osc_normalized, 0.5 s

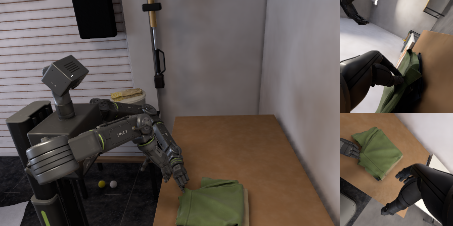R 416 -126 302, -34 -1 -94, 94 1 -34, 75, tips 13 -5 104, 18 83 106, 4 83 105, -11 84 102, -23 84 88. L 488 49 64, 44 -51 -74, -1 82 -57, 0, tips 13 -32 106, 15 -44 106, 5 -38 53, -9 -36 47, -18 -35 43. Base. Camera 625 -849 888, -17 89 -43, 99 15 -8

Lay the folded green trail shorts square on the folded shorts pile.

[0.000, 0.000, 0.000, 0.000, 0.000, 0.000, -0.86, 0.000, 0.000, 0.000, 0.000, 0.000, 0.000, 0.000, 0.000, 0.000, 0.000, 0.000, 0.000, 0.000, 0.000, 0.000, -0.024, 0.130, 0.107, 0.000, 0.000, 0.000, 0.95, -0.007, 0.111, 0.016, -0.022, -0.129, 0.020, 0.000, 0.003, 0.041, 0.001, 0.008, 0.036, 0.002, 0.014, 0.033, 0.000, 0.000, 0.000]
